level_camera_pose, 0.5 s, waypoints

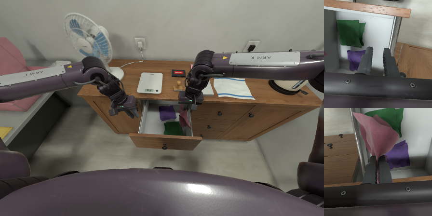R 133 491 344, -4 100 5, -100 -4 5, 3. L -145 493 299, 31 95 -9, -95 31 2, 18. Base. Head 3 54. Camera 1359, 0 82 58, 100 0 0
R533623336496600505400496505003 L464623325531595491405531502018 B500500500 E500500

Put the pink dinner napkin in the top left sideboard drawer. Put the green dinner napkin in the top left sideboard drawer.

R524657337478598502403478505004 E499500
